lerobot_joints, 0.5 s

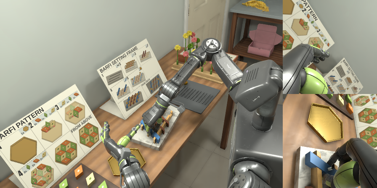R joints -56 136 56 119 88 -38 24, 445 -102 52, 6 -6 -100, 62 78 -1, 5, tips 16 34 124, 16 63 125, 7 45 63, -10 43 56, -22 42 51. L joints 40 34 -2 120 76 -58 91, 483 131 292, 8 -99 11, -99 -7 9, 96, tips 15 12 123, 21 -106 124, 4 -106 125, -13 -107 122, -28 -104 102. Torso joints 274. Base. Camera 157 746 932, 29 -75 -59, -95 -32 -7
{"right_j1.pos": -55.6, "right_j2.pos": 136.3, "right_j3.pos": 55.7, "right_j4.pos": 119.4, "right_j5.pos": 88.0, "right_j6.pos": -37.9, "right_j7.pos": 24.0, "right_grip.pos": 5, "right_thumb_x.pos": 15.6, "right_thumb_y.pos": 33.5, "right_thumb_z.pos": 123.7, "right_index_x.pos": 15.8, "right_index_y.pos": 62.5, "right_index_z.pos": 124.6, "right_middle_x.pos": 6.9, "right_middle_y.pos": 44.5, "right_middle_z.pos": 63.1, "right_ring_x.pos": -9.8, "right_ring_y.pos": 43.1, "right_ring_z.pos": 56.1, "right_little_x.pos": -21.8, "right_little_y.pos": 42.0, "right_little_z.pos": 50.8, "left_j1.pos": 39.6, "left_j2.pos": 33.9, "left_j3.pos": -2.0, "left_j4.pos": 120.1, "left_j5.pos": 76.3, "left_j6.pos": -58.3, "left_j7.pos": 90.6, "left_grip.pos": 100, "left_thumb_x.pos": 15.0, "left_thumb_y.pos": 12.0, "left_thumb_z.pos": 123.1, "left_index_x.pos": 21.1, "left_index_y.pos": -105.6, "left_index_z.pos": 124.2, "left_middle_x.pos": 4.0, "left_middle_y.pos": -106.2, "left_middle_z.pos": 125.3, "left_ring_x.pos": -12.6, "left_ring_y.pos": -106.9, "left_ring_z.pos": 121.5, "left_little_x.pos": -28.1, "left_little_y.pos": -104.4, "left_little_z.pos": 102.2, "t1.pos": 273.8, "forward.pos": 0.0, "left.pos": 0.0, "turn_left.pos": 0.0}

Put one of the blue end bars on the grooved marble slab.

{"right_j1.pos": -52.3, "right_j2.pos": 135.5, "right_j3.pos": 57.2, "right_j4.pos": 119.1, "right_j5.pos": 92.9, "right_j6.pos": -40.2, "right_j7.pos": 21.5, "right_grip.pos": 9, "right_thumb_x.pos": 15.5, "right_thumb_y.pos": 31.2, "right_thumb_z.pos": 123.8, "right_index_x.pos": 15.7, "right_index_y.pos": 64.8, "right_index_z.pos": 124.8, "right_middle_x.pos": 6.9, "right_middle_y.pos": 44.6, "right_middle_z.pos": 63.1, "right_ring_x.pos": -9.9, "right_ring_y.pos": 43.3, "right_ring_z.pos": 56.0, "right_little_x.pos": -21.4, "right_little_y.pos": 42.0, "right_little_z.pos": 50.8, "left_j1.pos": 39.6, "left_j2.pos": 33.9, "left_j3.pos": -2.0, "left_j4.pos": 120.1, "left_j5.pos": 76.3, "left_j6.pos": -58.3, "left_j7.pos": 90.6, "left_grip.pos": 100, "left_thumb_x.pos": 15.0, "left_thumb_y.pos": 11.9, "left_thumb_z.pos": 123.1, "left_index_x.pos": 21.1, "left_index_y.pos": -105.6, "left_index_z.pos": 124.2, "left_middle_x.pos": 4.0, "left_middle_y.pos": -106.2, "left_middle_z.pos": 125.3, "left_ring_x.pos": -12.6, "left_ring_y.pos": -106.9, "left_ring_z.pos": 121.5, "left_little_x.pos": -28.1, "left_little_y.pos": -104.4, "left_little_z.pos": 102.2, "t1.pos": 273.8, "forward.pos": 0.2, "left.pos": 0.0, "turn_left.pos": 0.0}
